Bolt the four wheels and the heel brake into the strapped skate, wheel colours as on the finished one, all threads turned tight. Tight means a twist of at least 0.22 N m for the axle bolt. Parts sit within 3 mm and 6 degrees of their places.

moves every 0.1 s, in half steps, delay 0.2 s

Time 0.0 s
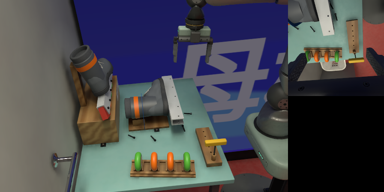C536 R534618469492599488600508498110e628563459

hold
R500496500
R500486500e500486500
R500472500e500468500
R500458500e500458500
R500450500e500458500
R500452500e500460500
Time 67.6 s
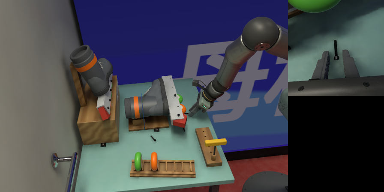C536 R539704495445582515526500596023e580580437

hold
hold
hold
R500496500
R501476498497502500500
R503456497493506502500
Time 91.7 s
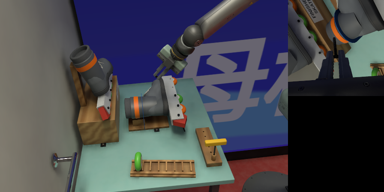C536 R502637484437576514562561451009e616542474

R526498583466522521500
R526498583465522520500
R526502589462522520500
R529508591459522520500
R531518593456522520500e543536606
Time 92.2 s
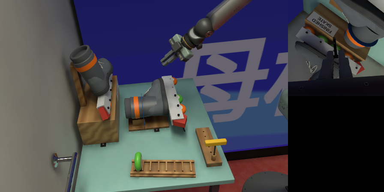C536 R510636508424565506535548420009e627544496

R528534587456520520500
R522558572456518520500
R518578553457516519500
R512588535465512512500e498578582
R508586525478506507500e492574567
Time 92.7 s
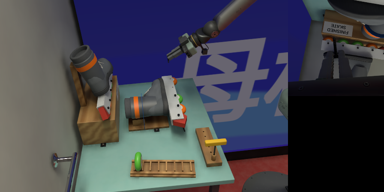C536 R517647530413550497512514402009e634559524

R505568515489504504500e486554541
R502548504
R502526501
hold
hold
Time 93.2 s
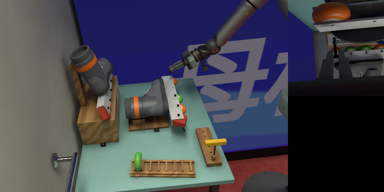C536 R519665535411544494506500400009e631571535

hold
hold
R500502500
R502508501498500499500
R502512501496500499500
R502510501
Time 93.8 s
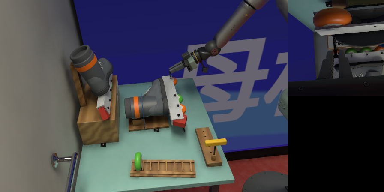C536 R519666535411545494506500400009e631572535

R502510501498500499500
R500512500
R500510500
R500510500
R500510500
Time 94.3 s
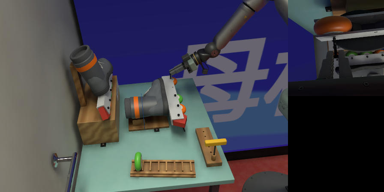C536 R519669535411545493506498400009e631574537

R500510500
R500508500
R500510500
R500510500
R500510500
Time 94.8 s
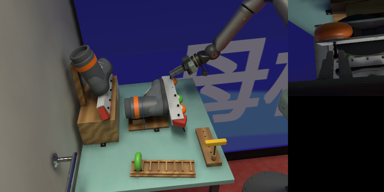C536 R519672535411545493506498400009e629576537

R500510500
R499510502
R499508502
R500504500
hold
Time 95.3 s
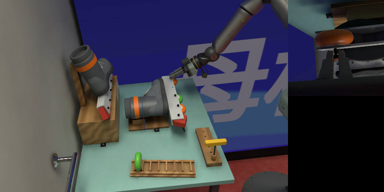C536 R519675535411545493506498400009e628578538

hold
R500500500500500500537
hold
hold
hold
hold
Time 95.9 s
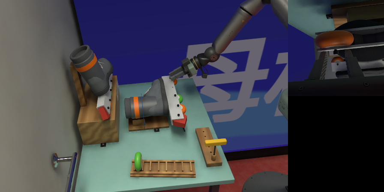C536 R519675535411545494506498400046e628578538

R505488497
R512470492
R502454473493502496500e520464483
R482448447482504490500
R469448429470506482500
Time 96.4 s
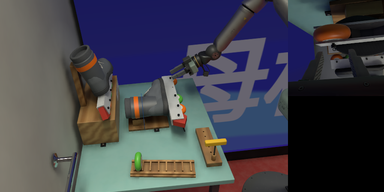C536 R520669532412546493505495400046e631573536

R467452419458510475500
R467460416454514471500
R465470409454516468500
R460480402453518465500
R462490404456520465500
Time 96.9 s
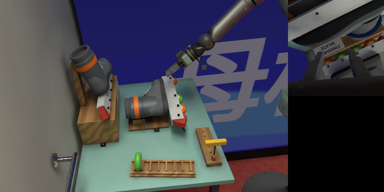C536 R511657510423562482489459409046e629568531

R463496402459522465500e440512477
R461500401462522462500e436524482
R462502406463524460500e432530478
R462502404464526459500e428532473
R463504402467526458500e425538470
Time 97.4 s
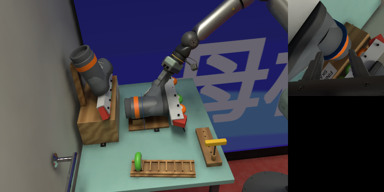C536 R500656483443576469453439436046e612572524

R462504404470528458500e424544466
R463508405474530457500e422548456
R463514405475530455500e420558449
R465522406478530455500e419570446
R466532410481530455500e421572435
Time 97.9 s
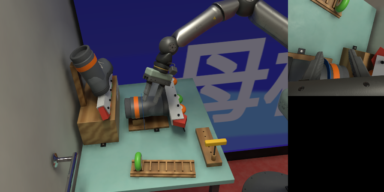C536 R490658456467585458416453471046e590585513

R468542414482530453500e425578425
R470554419485530453500e430586413
R472562428490526460500e443590413
R474562435495520472500e456582417
R479554450497512485500e471560433
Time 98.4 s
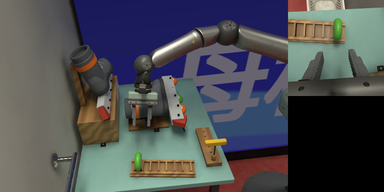C536 R482670433493587451400493501046e570608492

R489542464e483538459
R494526482500502500500
R497510495
R498500499
hold
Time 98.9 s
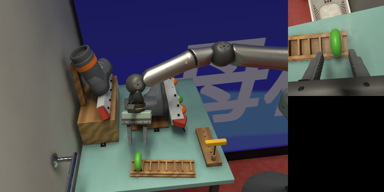C536 R479680424497587450400500507046e566618481

hold
hold
R501514493
R500530484
R499538480
R497538479
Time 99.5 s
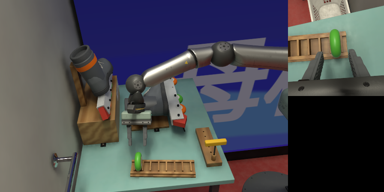C536 R479682423497587450400500507046e566619480

R499534480
R499524486
R500512494
R500504497
hold
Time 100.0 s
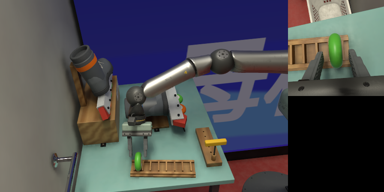C536 R478691418497587450400500507046e565624476

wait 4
R499500502
hold
hold
hold
R500500500500500500460
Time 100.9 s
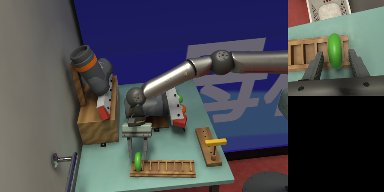C536 R478691418496587450400500507046e565624476

R500500500500500500460
R500500500500500500472
hold
R500486500
R500464500
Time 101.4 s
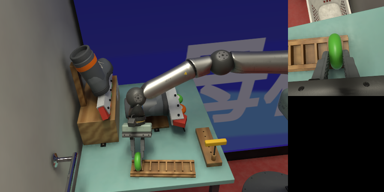C536 R478691418496587450400500507024e565624476

R503438505499500502500
R508418512500502506500
R513404522500502513500
R516400530499502523500
R523410544499504531500
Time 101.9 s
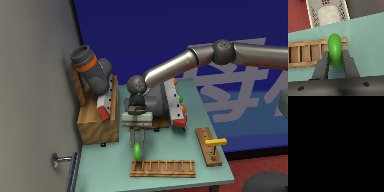C536 R480673421491586450400495508024e568611485

R534426558501504535500
R544444572501504535500
R550464580501504535500
R554482584503504534500
R556492585504504535500
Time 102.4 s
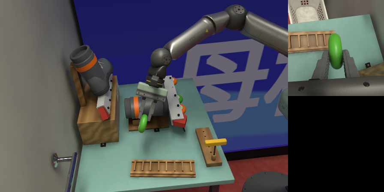C536 R489655438461579453408462512024e587587512

R556496585504506535500
R556496585505506534500
R556496585508506533500
R556496585508506533500
R556494585508508533500e549418440
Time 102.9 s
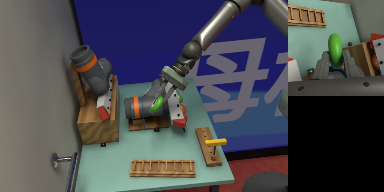C536 R505653462434564459427433514024e612567520

R555492590508510533500
R555490592510510535500
R555492592510510535500
R555498590510510535500
R556506588511512533500
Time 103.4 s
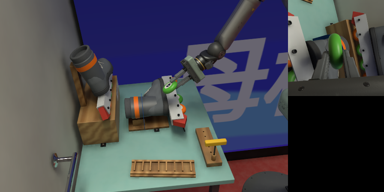C536 R521651487414542471453412512024e624553512

R554518584511512533500
R550536577511514533500
R540556567512514532500
R531576550511514530500
R523586538509512526500
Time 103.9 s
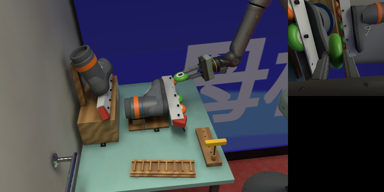C536 R535659510402515485484401505024e626567529

R518586528507510519500
R507572519504506511500
R491552511502502504500
R486528504
R492510501
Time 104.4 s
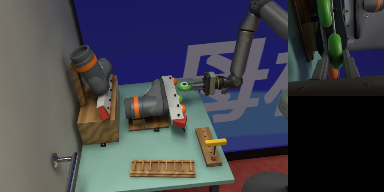C536 R538680517400500493500400500024e620595544

hold
hold
R487500500500500503500
R477502499500500506500
R470502498
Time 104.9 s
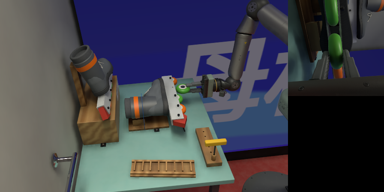C536 R536681517400500493500400500024e619597544

R470500498
R469500497
R470500498
R473500498
R476498498
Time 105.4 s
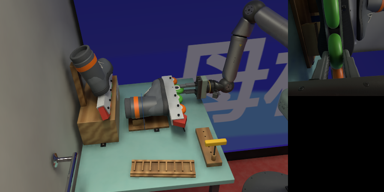C536 R527682516400498493502400500024e615600542

R484498500
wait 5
R501500498
hold
hold
hold
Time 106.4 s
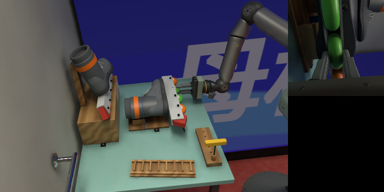C536 R524681516400498493502400500024e613600542

R500500500500500500516
hold
hold
hold
R510500501
R527500502
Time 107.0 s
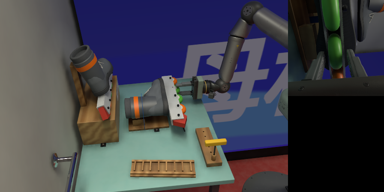C536 R524681516400498493502400500040e613600542

R541498504
R550496503
R540476500
R512440495
R489414491
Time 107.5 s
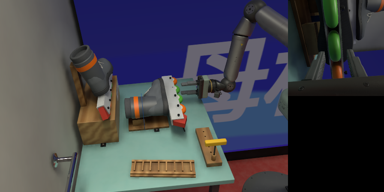C536 R534680517400498493502400500040e619596543

R481406489
R479402490
R478402489
R478404489
R477404490
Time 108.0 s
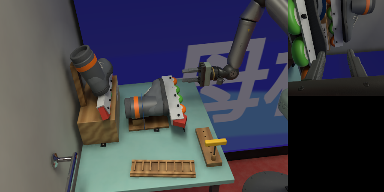C536 R530656514400498493502400500040e624572532

R479406490
R482414490
R484428491
R487444494
R491466498
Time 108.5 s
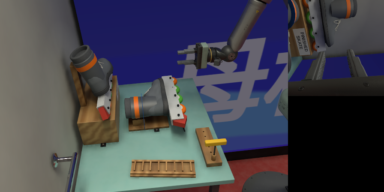C536 R525631511400498493502400500040e631553516

R496486499
hold
hold
hold
R502500501
hold
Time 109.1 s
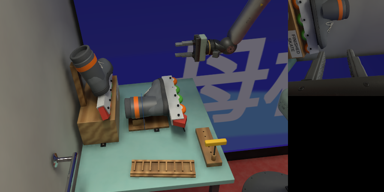C536 R523625511400498493502400500040e633551513

R501502496503498500500e503502505
R499506486507494498500e502502504
R499510473514490496500
R501516456522484493500e498498496
R506524444531478492500e500498497
R512530434538472490500e498496493
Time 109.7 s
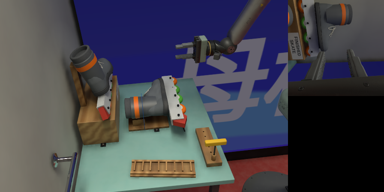C536 R523627505401503485499401489040e633551513

R517536422546464490500e496494489
R524544417553458493500e496494489
R532552417561454494500e495496488
R541558419566450497500e496494486
R551564425572444499500e496492486
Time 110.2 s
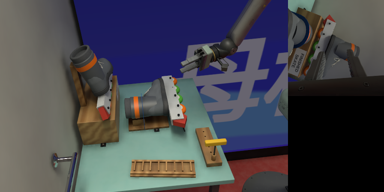C536 R529638483412523458504417445040e632549510

R560568436577438503500e495492485
R563570449580432508500e495492485
R564570465582428512500e494494482
R561568481583424517500e496492480
R556562496585420521500e496490480
